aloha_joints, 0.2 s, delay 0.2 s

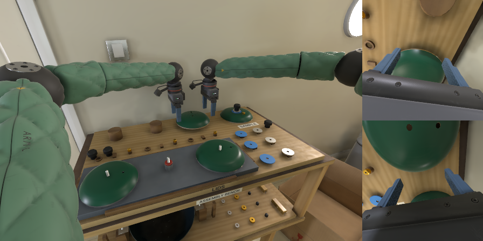R joints 105 33 -104 83 -78 86 -42, 905 -159 88, 0 0 -100, 100 0 0, 90. L joints 107 20 -108 78 108 -82 -36, 906 16 89, 0 0 -100, 100 0 0, 90. Torso joints 473. Base. Camera 182 187 455, 85 -23 -47, -28 -96 -4
[1.875, 0.350, -1.889, 1.361, 1.887, -1.427, -0.629, 0.82, 1.829, 0.579, -1.810, 1.453, -1.355, 1.493, -0.725, 0.82, 0.473, 0.000, 0.000, 0.000]

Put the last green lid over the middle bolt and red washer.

[1.847, 0.352, -1.904, 1.371, 1.866, -1.394, -0.622, 0.82, 1.796, 0.578, -1.819, 1.462, -1.379, 1.461, -0.716, 0.82, 0.473, 0.000, 0.000, 0.000]
